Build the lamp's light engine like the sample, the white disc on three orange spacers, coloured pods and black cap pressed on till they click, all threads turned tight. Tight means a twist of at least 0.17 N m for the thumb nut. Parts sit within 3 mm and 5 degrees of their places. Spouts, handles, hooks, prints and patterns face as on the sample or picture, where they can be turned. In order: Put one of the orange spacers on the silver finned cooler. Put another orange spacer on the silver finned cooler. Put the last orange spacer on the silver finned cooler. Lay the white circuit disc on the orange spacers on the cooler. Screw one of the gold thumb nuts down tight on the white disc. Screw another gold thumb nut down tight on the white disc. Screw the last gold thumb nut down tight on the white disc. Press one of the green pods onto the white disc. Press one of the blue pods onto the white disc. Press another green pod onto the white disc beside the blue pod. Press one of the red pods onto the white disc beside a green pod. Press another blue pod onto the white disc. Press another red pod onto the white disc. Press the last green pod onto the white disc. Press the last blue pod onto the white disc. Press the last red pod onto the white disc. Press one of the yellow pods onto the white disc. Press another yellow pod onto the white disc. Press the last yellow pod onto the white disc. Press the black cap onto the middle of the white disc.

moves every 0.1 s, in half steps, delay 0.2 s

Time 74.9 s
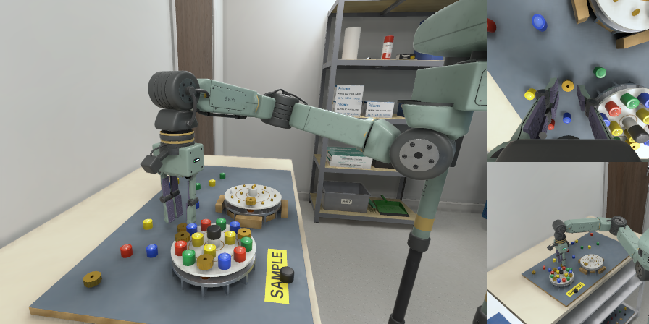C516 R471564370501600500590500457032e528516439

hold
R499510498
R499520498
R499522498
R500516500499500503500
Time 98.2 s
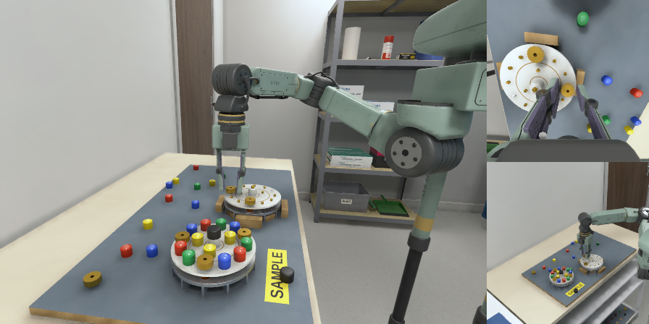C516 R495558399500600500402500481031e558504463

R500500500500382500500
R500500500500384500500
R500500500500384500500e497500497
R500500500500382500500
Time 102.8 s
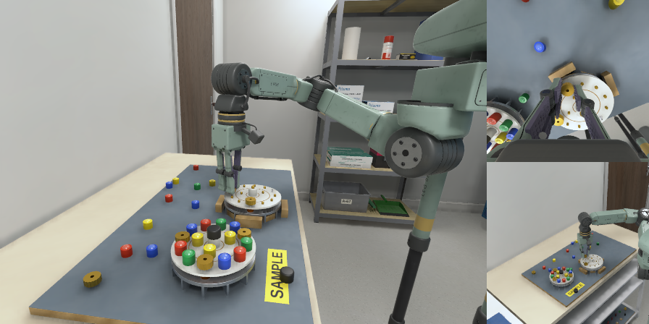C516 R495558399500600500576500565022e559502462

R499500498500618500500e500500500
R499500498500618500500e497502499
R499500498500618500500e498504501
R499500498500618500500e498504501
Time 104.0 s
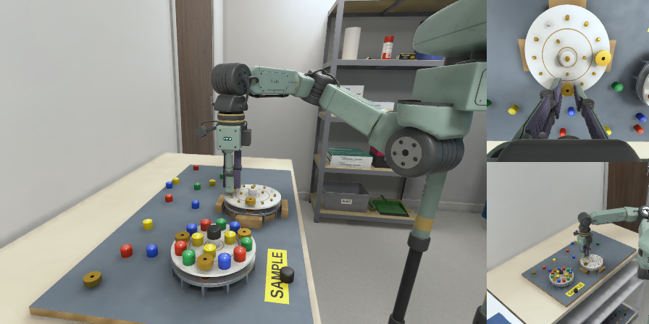C516 R495558399500600500467500405022e559500462

R500500500501618502500e502498499
R500500500501618502500e498506501
R500500500500616500500e500498500
R500500500500614500500
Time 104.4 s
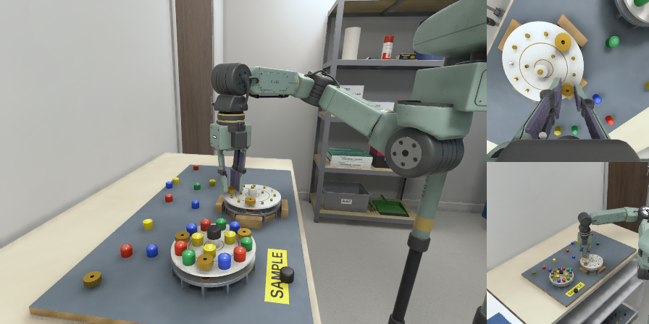C516 R495558399500600500407500464022e559501462

R500500500500604500500
R500500500500584500500
R500500500500550500500
hold
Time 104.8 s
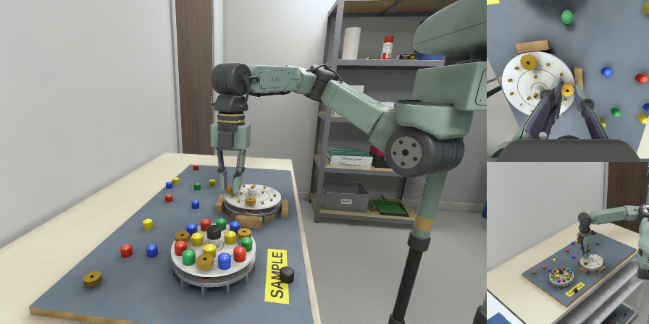C516 R494558399500600500407500538022e561495460

hold
hold
R500500500500500500510
R500500500500500500509
hold
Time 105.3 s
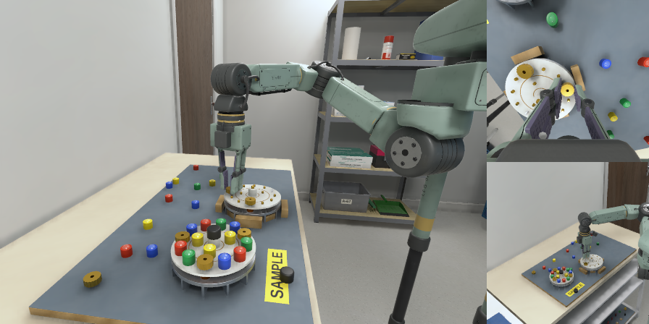C516 R494558399500600500411500545022e561494460

hold
hold
hold
R500500500500466500500e494520507
R502500499500430500500
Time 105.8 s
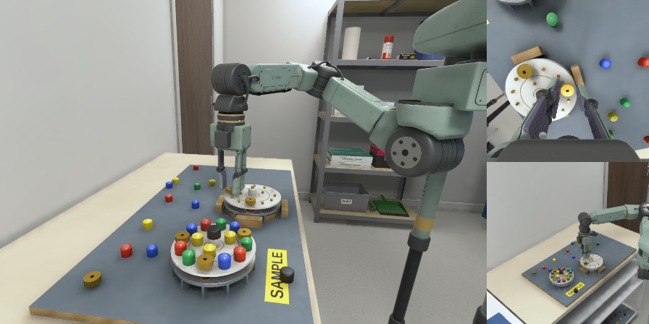C516 R494558399500600500411500545031e561494460

R500500500500404500500
R500500500500390500500
R500500500500386500500
R500500500500382500500e486546508
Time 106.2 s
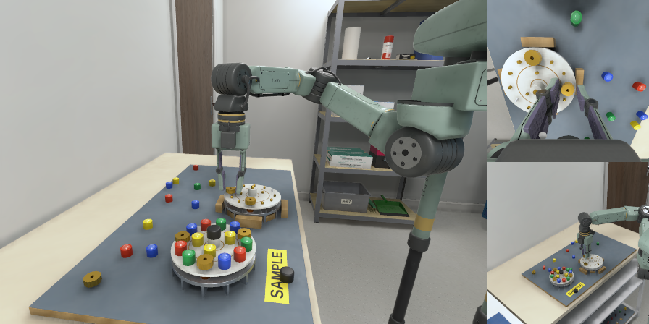C516 R495558399500600500400500492031e559501462

R500500500500384500500
R500500500500384500500
R500500500500384500500
R500500500502384499500e496504500
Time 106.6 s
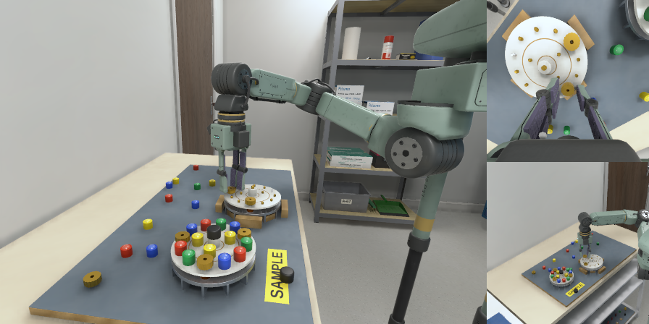C516 R495558399500600500442500419031e557510464

R500500500500382500500
R500500500500384500500e502494499
R500502500500382500500e502494499
R500500500500386500500e500500500
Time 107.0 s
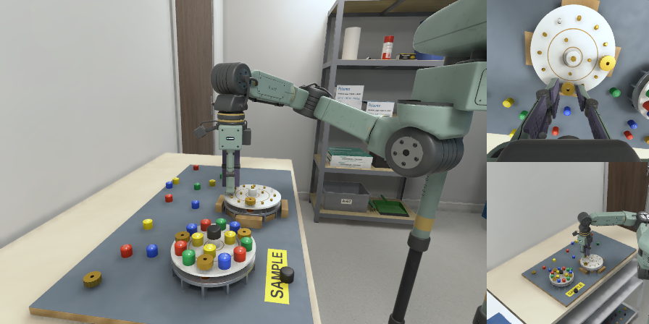C516 R495558399500600500525500403031e556512464

R500500500500384500500e502494499
R500500500500382500500
R500498500500384500500e503496501
R500500500500382500500e502494499
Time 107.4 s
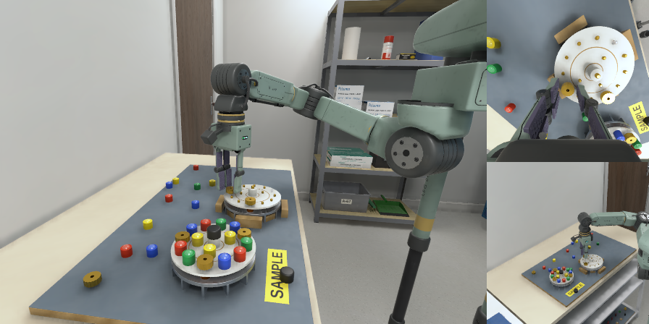C516 R495558399500600500589500455031e556511464

R500500500500382500500
R500502500500382500500e500500500
R500500500500384500500
R500498500500382500500e502494499
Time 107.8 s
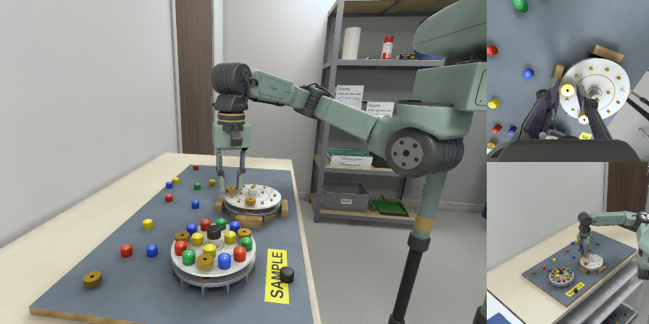C516 R495558399500600500592500540031e556512464

R499500498500382500500e502494499
R500500500500386500500
R500500500500384500500e500498500
R500500500500384500500e503496501
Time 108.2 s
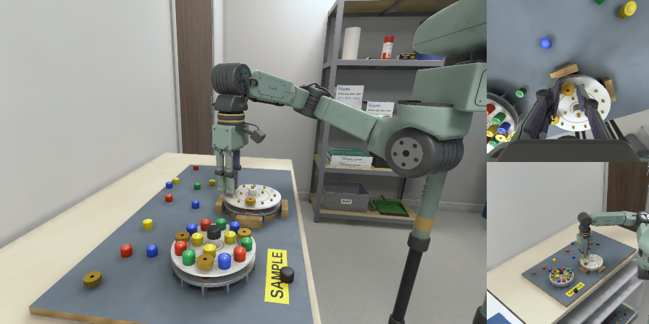C516 R495558399500600500529500596031e556512464

R501500502500396500500
R500502500500416500500
R498500501500450500500
R500500500500482500500
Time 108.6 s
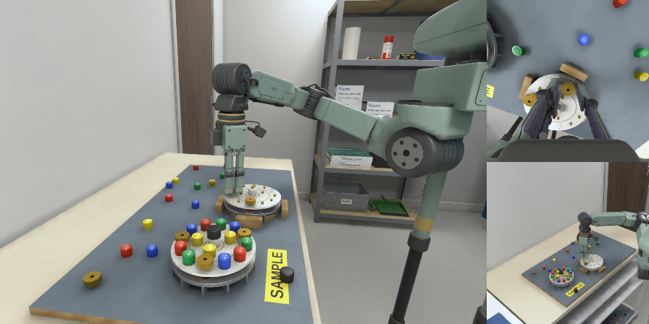C516 R495558399500600500452500588031e555514464

hold
hold
R500500500500502500469
hold
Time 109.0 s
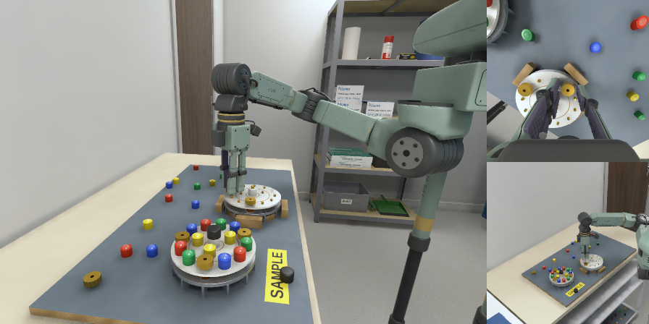C516 R495558399500600500440500580031e555515464

hold
hold
hold
hold
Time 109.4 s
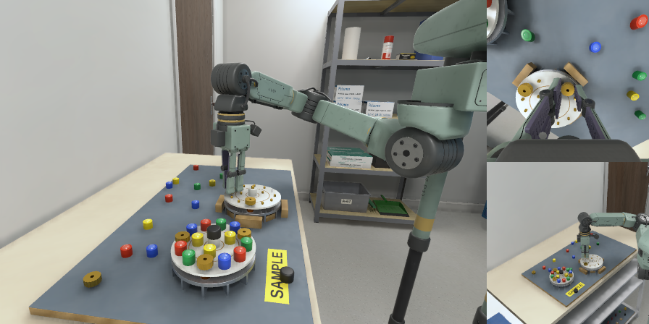C516 R495558399500600500440500580022e555515464

hold
hold
R500500500500532500500
R500500500500568500500
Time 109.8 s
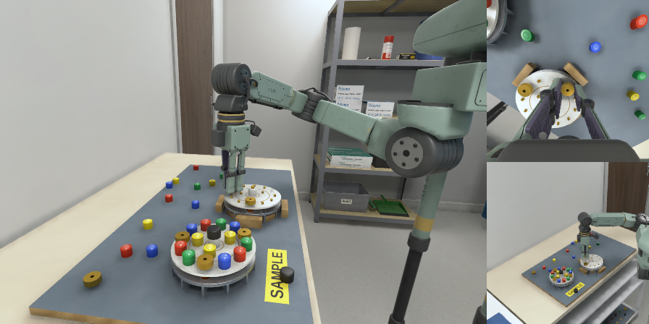C516 R495558399500600500440500580022e555515464

R502500499500594500500
R502500499500606500500
R501500497500612500500e513458494
R499500498500614500500
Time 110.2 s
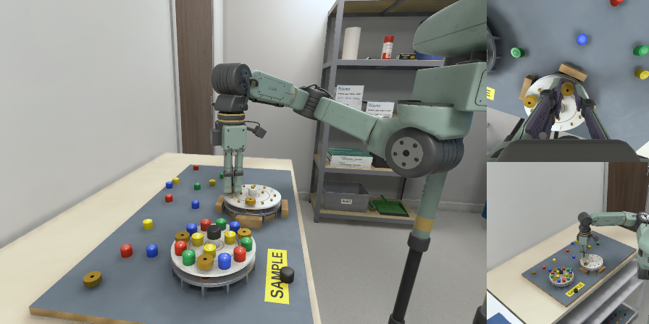C516 R495558399500600500490500599021e557509464

R499500498500618500500
R499500498500618500500
R499500498500616500500e501490497
R499500498500614500500e497502499
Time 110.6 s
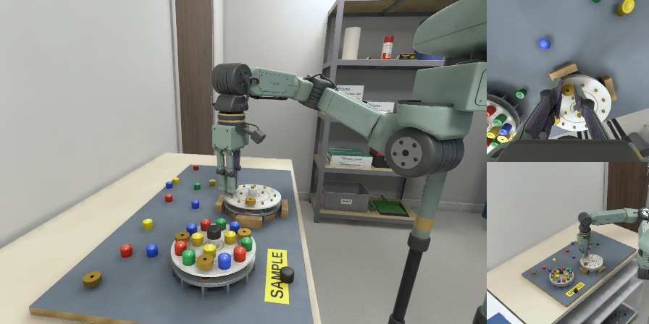C516 R495558399500600500569500573021e560501462

R499500498500616500500e496508500
R499500498500618500500
R499500498500616500500e498502501
R499500498500616500500e498502501
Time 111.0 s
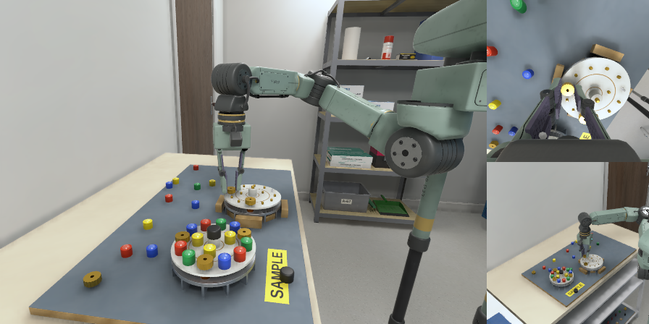C516 R495558399500600500600500496021e559500462

R499500498500616500500e497510503
R499500498500616500500
R499500498500614500500e500500500
R497500499500618500500e500500500
